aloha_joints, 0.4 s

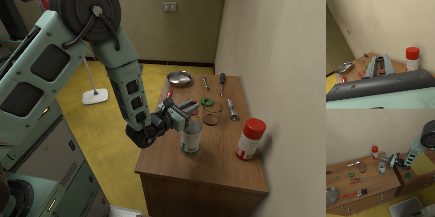R joints -56 48 -8 130 1 -85 6, 605 318 270, 66 75 -4, 75 -66 0, 20. Torso joints 885. Camera 607 -199 679, -16 75 -64, 98 19 -3
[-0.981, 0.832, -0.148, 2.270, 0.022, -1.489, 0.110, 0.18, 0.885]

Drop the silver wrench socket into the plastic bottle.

[-0.980, 0.832, -0.148, 2.270, 0.022, -1.487, 0.110, 0.32, 0.885]
